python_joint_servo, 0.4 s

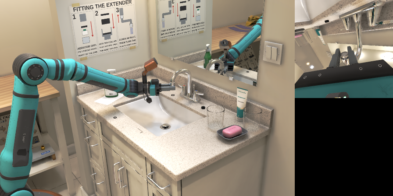R joints -50 14 106 60 -49 -48, 728 560 103, 99 16 0, -16 99 0, 23. Base. Camera 927 -971 733, -20 89 -41, 98 19 -6
arm.servo_j([-0.866, 0.245, 1.854, 1.039, -0.859, -0.832])
arm.gripper.move(0.023)
base.move(0.000, 0.000, 0.000)

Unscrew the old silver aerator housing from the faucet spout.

arm.servo_j([-0.957, 0.447, 1.553, 1.527, -1.482, -1.136])
arm.gripper.move(0.000)
base.move(0.000, 0.000, -0.001)
